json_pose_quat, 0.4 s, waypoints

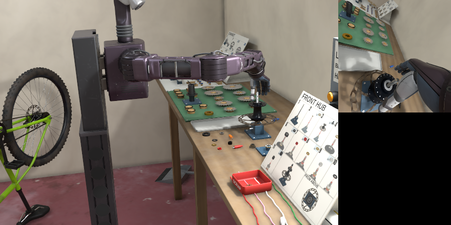R 561 -86 173, -4 3 -100, 64 77 0, 81, tips 12 -10 103, 18 88 105, 3 90 105, -10 90 102, -23 86 87. Base. Camera -22 -1746 673, 12 94 -30, 99 -15 -6
{"arm": {"position": [0.561, -0.086, 0.173], "rotation": [0.024, -0.340, -0.940, -0.007], "gripper": 0.081, "thumb": [0.012, -0.010, 0.103], "index": [0.018, 0.088, 0.105], "middle": [0.003, 0.090, 0.105], "ring": [-0.010, 0.090, 0.102], "little": [-0.023, 0.086, 0.087]}, "base": [0.000, 0.000, 0.000]}

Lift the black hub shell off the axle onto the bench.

{"arm": {"position": [0.560, -0.087, 0.128], "rotation": [0.023, -0.341, -0.940, -0.007], "thumb": [0.013, -0.010, 0.103], "index": [0.018, 0.089, 0.105], "middle": [0.004, 0.090, 0.105], "little": [-0.023, 0.088, 0.085]}}
